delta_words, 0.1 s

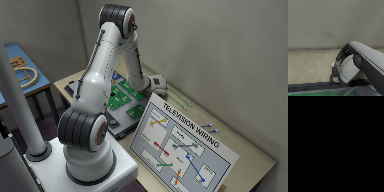R 47 958 1123, -16 86 49, 95 0 32, 19, tips 24 38 154, 24 95 156, 9 62 105, -14 57 93, -31 56 84. Base. Camera 967, 0 67 74, 100 0 0

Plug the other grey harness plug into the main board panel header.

R left 1 down 3 away 4 close 1t500500500i500500500m500500500r500500500l500500499 B500500500
